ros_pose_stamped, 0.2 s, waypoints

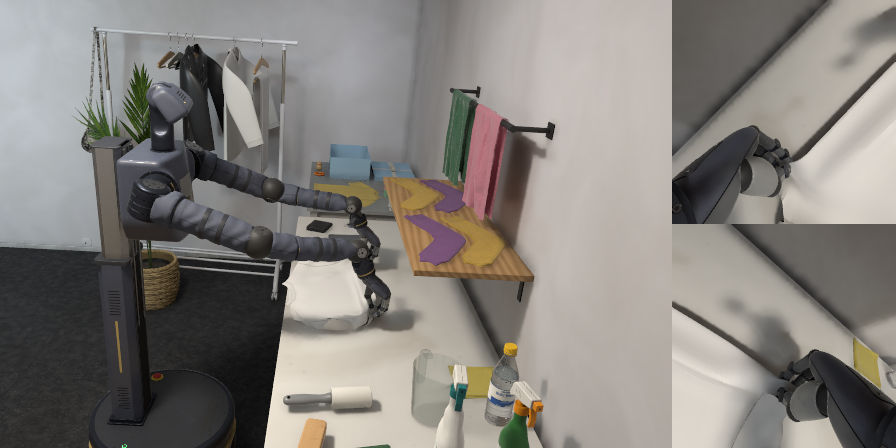R 736 -166 152, -20 0 -98, 98 1 -20, 0, tips 17 51 119, 23 63 127, 2 54 124, -13 51 122, -28 53 109. L 734 235 150, -20 2 -98, -98 9 20, 0, tips 16 -51 120, 22 -61 127, 2 -53 124, -12 -49 121, -28 -51 109. Base. Camera 565 -1775 1042, 2 94 -35, 100 0 6
right_pose: {position: {x: 0.7360, y: -0.1665, z: 0.1520}, orientation: {x: -0.702, y: -0.706, z: 0.071, w: 0.071}}
right_gripper: {position: 0.0000}
right_thumb: {thumb_x: 0.0167, thumb_y: 0.0507, thumb_z: 0.1194}
right_index: {index_x: 0.0227, index_y: 0.0629, index_z: 0.1266}
right_middle: {middle_x: 0.0021, middle_y: 0.0537, middle_z: 0.1238}
right_ring: {ring_x: -0.0127, ring_y: 0.0512, ring_z: 0.1219}
right_little: {little_x: -0.0277, little_y: 0.0532, little_z: 0.1089}
left_pose: {position: {x: 0.7335, y: 0.2348, z: 0.1504}, orientation: {x: 0.669, y: -0.737, z: -0.073, w: 0.067}}
left_gripper: {position: 0.0000}
left_thumb: {thumb_x: 0.0165, thumb_y: -0.0509, thumb_z: 0.1197}
left_index: {index_x: 0.0225, index_y: -0.0613, index_z: 0.1269}
left_middle: {middle_x: 0.0022, middle_y: -0.0531, middle_z: 0.1240}
left_ring: {ring_x: -0.0120, ring_y: -0.0495, ring_z: 0.1211}
left_little: {little_x: -0.0276, little_y: -0.0512, little_z: 0.1094}
base: {forward: 0.0000, left: 0.0000, turn_left: 0.000}

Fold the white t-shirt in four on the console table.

right_pose: {position: {x: 0.7392, y: -0.1665, z: 0.1461}, orientation: {x: -0.703, y: -0.706, z: 0.066, w: 0.062}}
right_thumb: {thumb_x: 0.0212, thumb_y: 0.0797, thumb_z: 0.0994}
right_index: {index_x: 0.0195, index_y: 0.0321, index_z: 0.1125}
right_middle: {middle_x: 0.0044, middle_y: 0.0435, middle_z: 0.1188}
right_ring: {ring_x: -0.0127, ring_y: 0.0517, ring_z: 0.1219}
left_pose: {position: {x: 0.7376, y: 0.2352, z: 0.1450}, orientation: {x: 0.670, y: -0.737, z: -0.067, w: 0.059}}
left_thumb: {thumb_x: 0.0210, thumb_y: -0.0797, thumb_z: 0.0995}
left_index: {index_x: 0.0189, index_y: -0.0311, index_z: 0.1124}
left_middle: {middle_x: 0.0044, middle_y: -0.0432, middle_z: 0.1183}
left_ring: {ring_x: -0.0120, ring_y: -0.0494, ring_z: 0.1211}
base: {forward: 0.0002, left: 0.0000, turn_left: 0.000}
